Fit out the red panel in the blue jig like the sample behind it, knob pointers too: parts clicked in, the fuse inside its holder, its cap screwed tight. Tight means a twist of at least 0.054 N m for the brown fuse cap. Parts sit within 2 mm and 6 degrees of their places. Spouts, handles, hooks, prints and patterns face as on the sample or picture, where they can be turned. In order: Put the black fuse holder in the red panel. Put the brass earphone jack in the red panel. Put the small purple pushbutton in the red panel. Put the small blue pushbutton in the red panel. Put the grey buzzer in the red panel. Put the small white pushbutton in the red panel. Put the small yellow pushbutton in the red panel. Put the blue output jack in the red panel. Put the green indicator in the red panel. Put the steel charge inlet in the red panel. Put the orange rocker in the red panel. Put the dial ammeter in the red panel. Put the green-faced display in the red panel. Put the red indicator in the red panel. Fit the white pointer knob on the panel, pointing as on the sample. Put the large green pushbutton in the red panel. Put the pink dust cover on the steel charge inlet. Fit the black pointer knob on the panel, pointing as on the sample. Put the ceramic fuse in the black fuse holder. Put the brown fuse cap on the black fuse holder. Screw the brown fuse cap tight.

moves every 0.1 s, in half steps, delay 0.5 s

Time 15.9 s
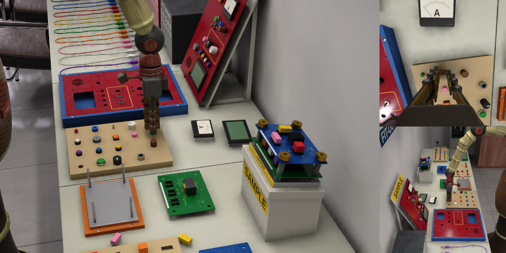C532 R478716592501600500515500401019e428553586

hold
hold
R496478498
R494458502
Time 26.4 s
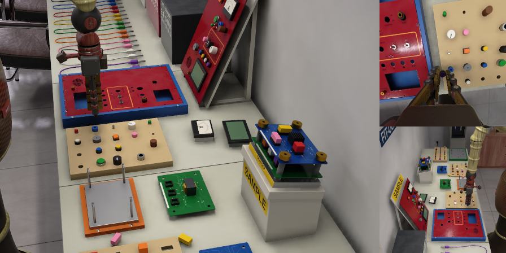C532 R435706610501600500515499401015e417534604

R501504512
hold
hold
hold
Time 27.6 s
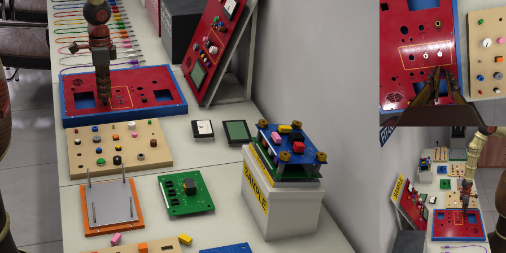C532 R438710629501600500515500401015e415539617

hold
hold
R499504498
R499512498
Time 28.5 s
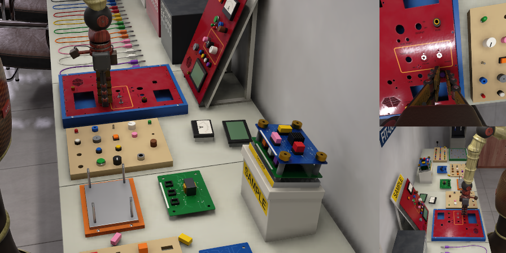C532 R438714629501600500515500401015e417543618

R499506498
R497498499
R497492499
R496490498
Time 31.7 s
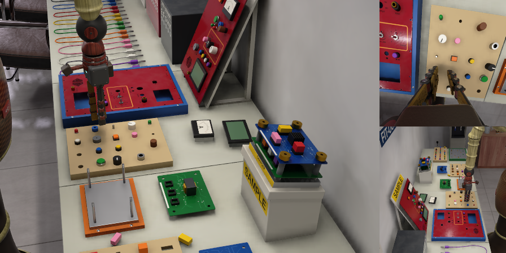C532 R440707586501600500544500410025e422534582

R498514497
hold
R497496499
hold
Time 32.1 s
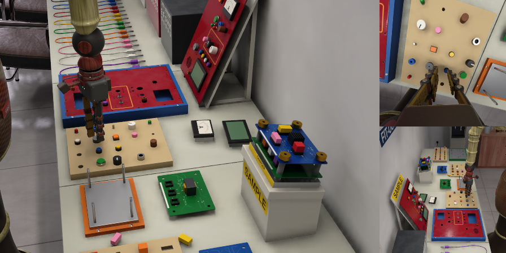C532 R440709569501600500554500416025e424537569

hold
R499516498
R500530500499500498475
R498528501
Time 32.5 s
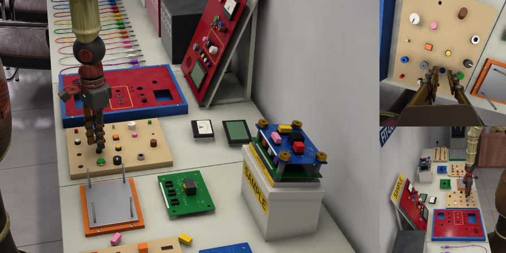C532 R441712568500600500555500417025e426539569

R499514498
R496504498500500500500
Re494506502
R497498499
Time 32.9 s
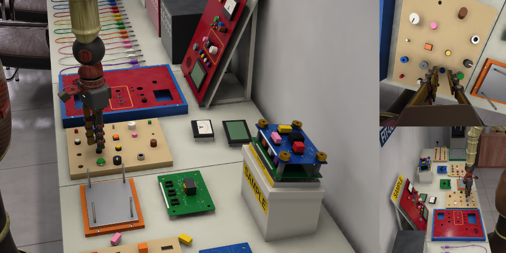C532 R440714568500600500555500417025e427543569

hold
hold
R499482498
R498462501
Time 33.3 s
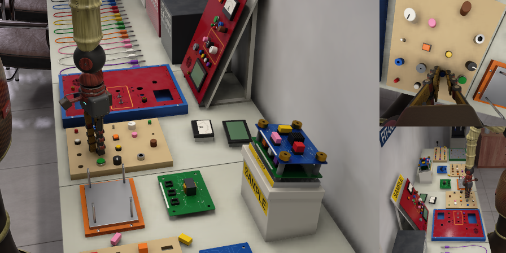C532 R441718568501600500555499417016e428545569

R496446519
R490442543
R490454572
R491474593
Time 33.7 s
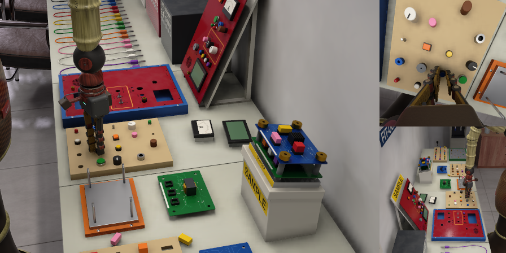C532 R441717568501600500555499417015e428544569

R489488602
R488492604
R487496603
R486496601
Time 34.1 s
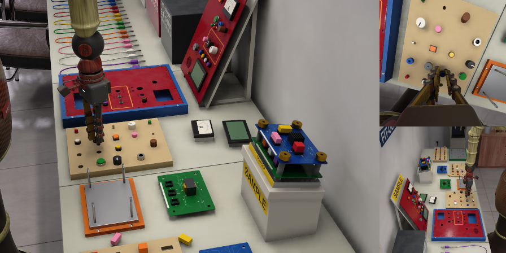C532 R440707575501600500555499417015e422534577

R486498604
R488498604
R488498604
R487500603
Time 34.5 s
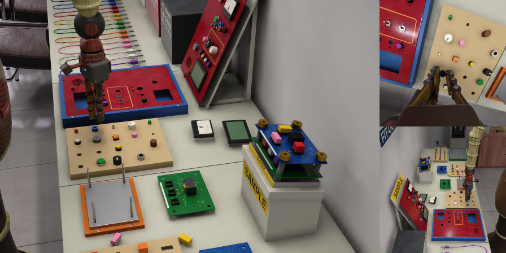C532 R438704598501600499555499417015e418533596

R487502603
R488502600
R488504590
R490508574
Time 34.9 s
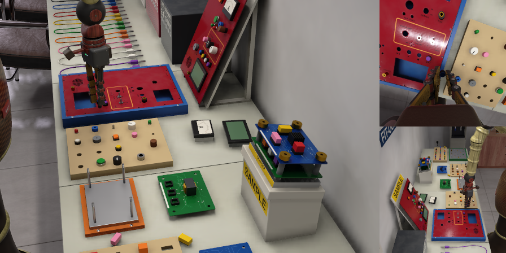C532 R435704620501600499555499417015e412533613

R495512549
R496514527
R498508508
R498500501
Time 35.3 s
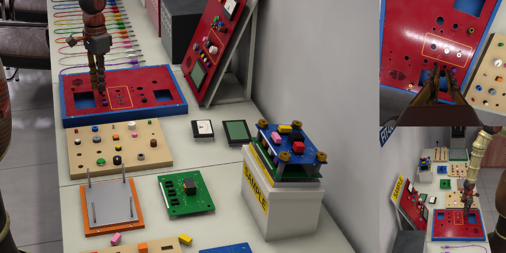C532 R432705643501600499555499417015e407536627

R499498498
hold
hold
R499502498
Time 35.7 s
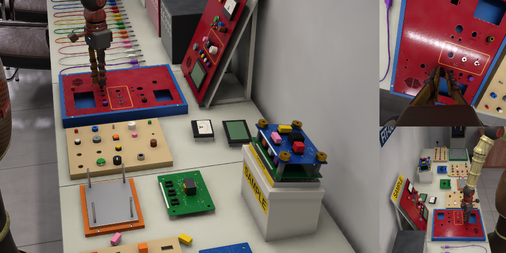C532 R431708653501600500555499417015e406539632

R499508498
R498510497
R499510498
R499512498
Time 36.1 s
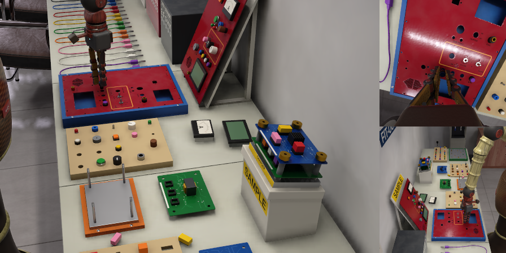C532 R432708653501600500555500417015e406540632

R498516497
R498510497
hold
R499498498
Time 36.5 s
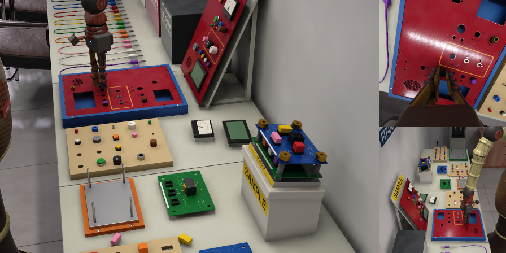C532 R432710653501600500555500417015e407541633

hold
hold
R499506498
R499514498
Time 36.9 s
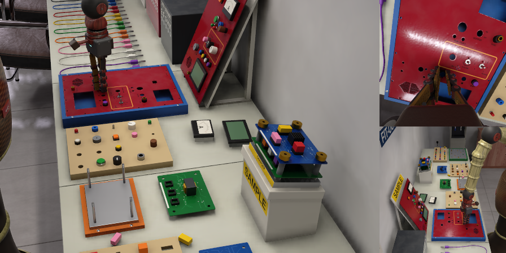C532 R432713653501600500555500417015e408544633

R499522498
R499530498
R499530498
hold
R499520498
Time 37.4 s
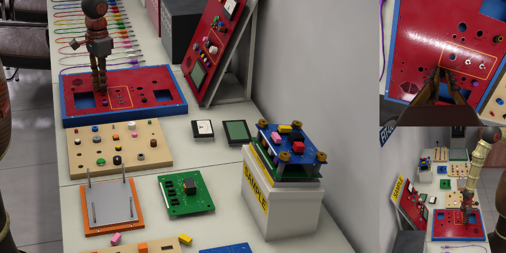C532 R432714653501600500555500417015e408545634

R499508498
R499500498
R499496498
R496494498
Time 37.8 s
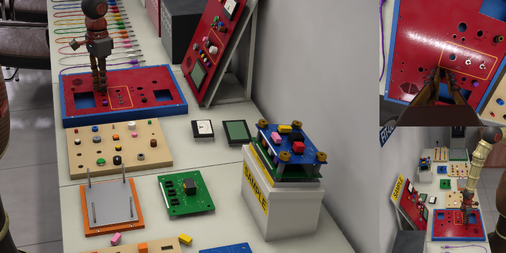C532 R432714653501600500555500417015e408546634

R496494498
hold
hold
R496494498500500500510
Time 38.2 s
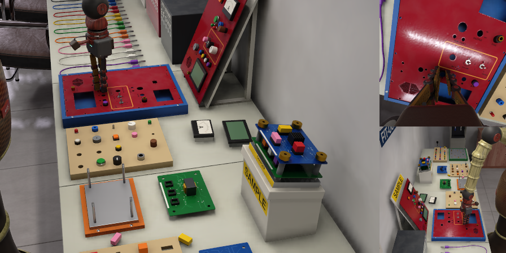C532 R432714653500600500555500417015e408545634

R496494498500500500507
hold
hold
hold
hold
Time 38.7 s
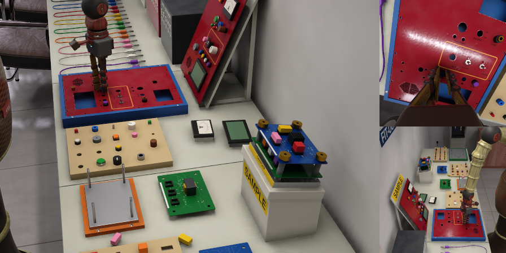C532 R432714653501600500555500417015e408544634

R499488498
R499474498
R499464481
R499460452
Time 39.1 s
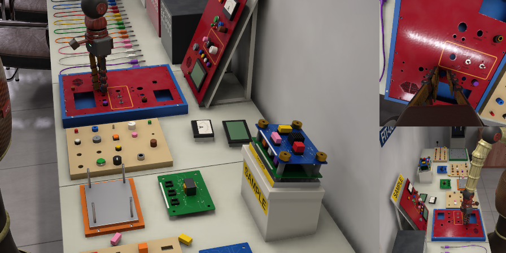C532 R432713653501600500555500417022e408544634

R502468424500500500510
R505484407
R505496400
R505498400
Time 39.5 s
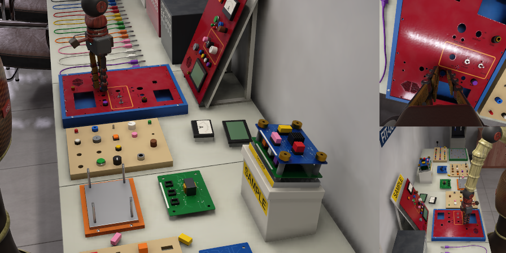C532 R432711653501600500555500417022e407542633

R505496400
R502496400
R504498398
R505498400
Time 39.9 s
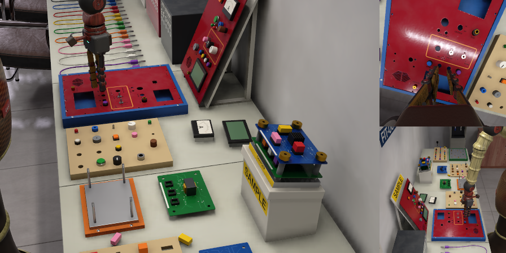C532 R433705635501600500555500417022e410535619

R507496399
R505496400
R506504409
R506516426
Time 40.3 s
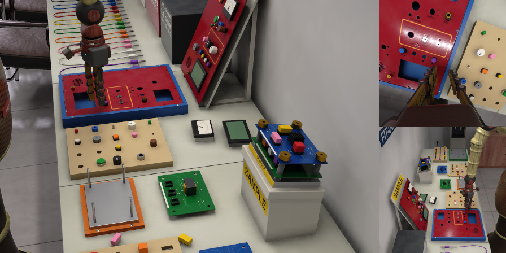C532 R434705616501600500555500417032e414534608

R505522451
R503524476
R503516493
R499506498
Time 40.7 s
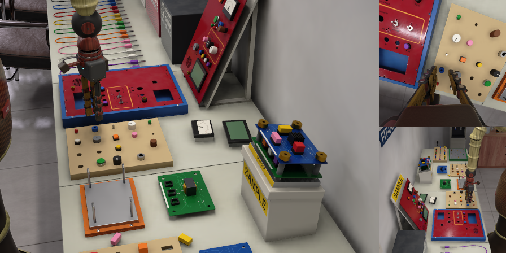C532 R436706594501600500555500417032e419533591

hold
hold
hold
R501514497
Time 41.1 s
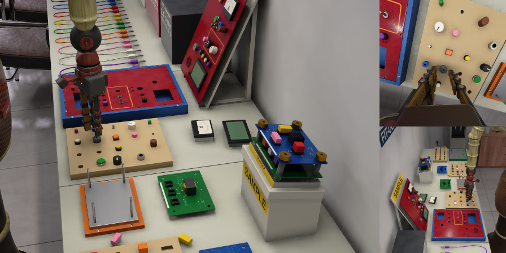C532 R437711583501600500555500417032e423539581

R501528497500500500468
R499526498
R499514498
R496506498
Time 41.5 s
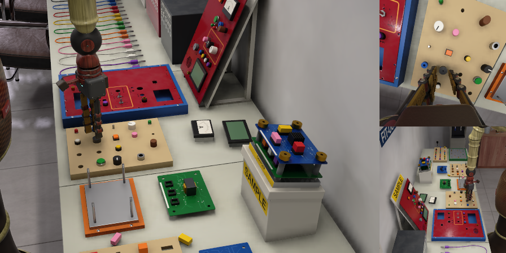C532 R437712583501600500555499417032e422539581

hold
hold
hold
hold
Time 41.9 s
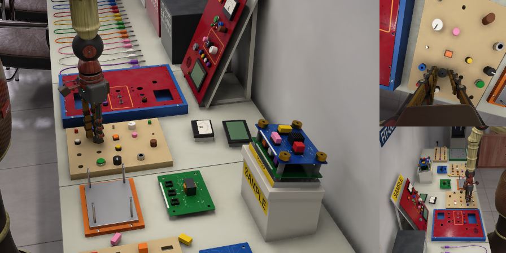C532 R437717582500600500555500417032e424544581

hold
hold
R499480498
R498462501
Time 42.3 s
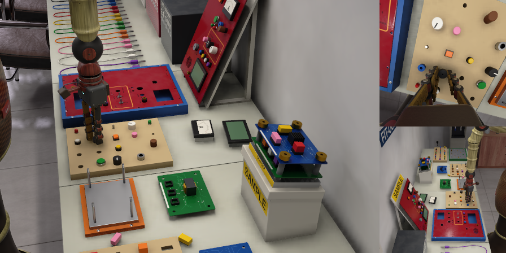C532 R437718582501600500555500417023e424545581

R495444518
R492438542
R488452571
R485472592
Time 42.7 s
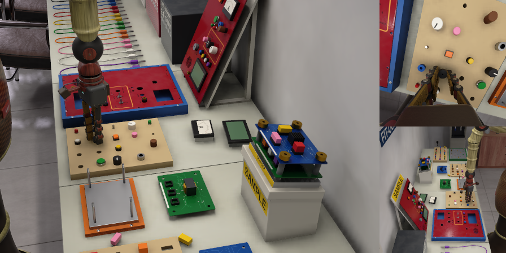C532 R437717582500600500555500417022e423544581

R483486603
R484492605
R484496605
R483498603
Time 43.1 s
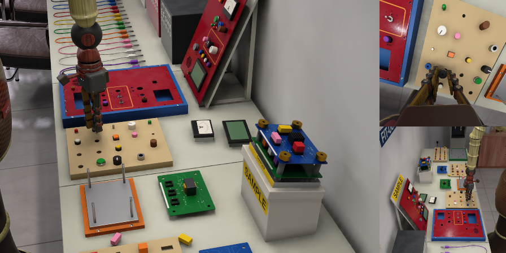C532 R437706589501600500555499417022e417533589

R483498603
R484498605
R484500605
R486500604
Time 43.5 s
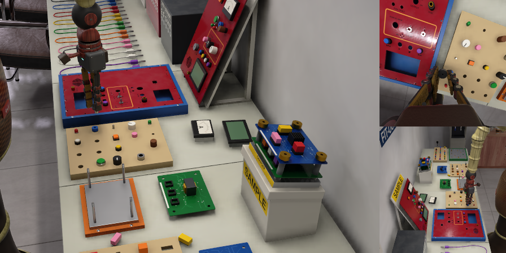C532 R434703609501600499555499417022e413532602

R484502602
R483504600
R487508591
R490512574
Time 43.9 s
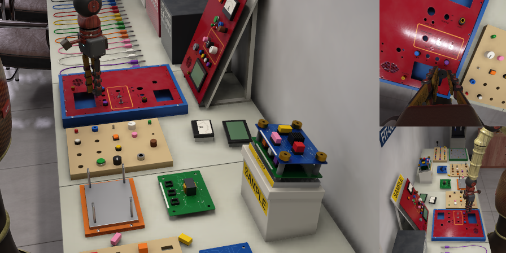C532 R431703632501600499555499417022e407533618

R491518547
R494518523502500499500
R498510508
hold
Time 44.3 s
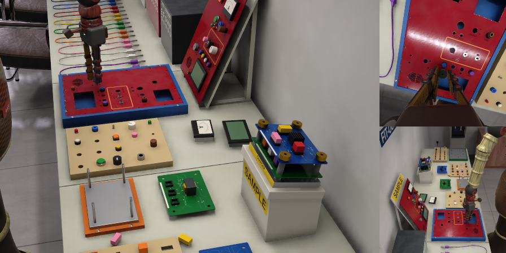C532 R427704657501600499555499417022e399537635

hold
R496496498
hold
hold
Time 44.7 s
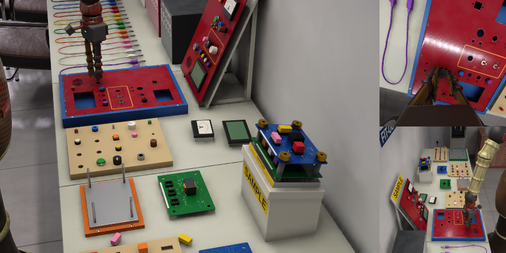C532 R426708667501600500555499417022e398542640

R499502498
R497506499
R496508498
R499510498
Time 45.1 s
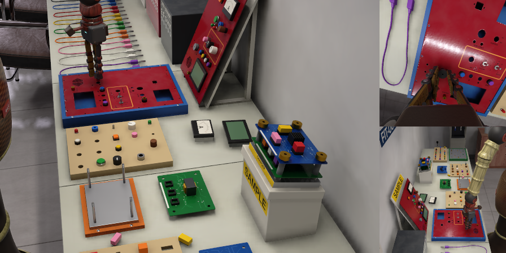C532 R426708667501600500555499417022e398542640

R499514498
R498516497
R498510497
R499500498503500501500
